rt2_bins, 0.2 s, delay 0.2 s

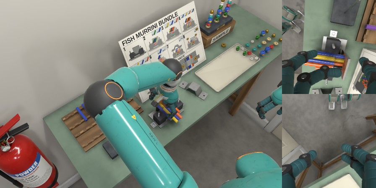R 362 -158 165, 0 0 -100, 0 100 0, 50, tips 0 -34 146, 12 33 147, -12 33 147. L 459 212 105, 1 1 -100, 77 63 1, 63, tips 0 72 146, 12 -31 147, -12 15 123. Base. Camera -33 358 933, 57 -6 -82, -11 -99 0

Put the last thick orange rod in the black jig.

0 128 128 128 128 128 128 154 128 128 128 128 128 128 128 128 128 140 161 123 127 128 130 125 128 129 128 128 128 128 128 128 128 128 128 128
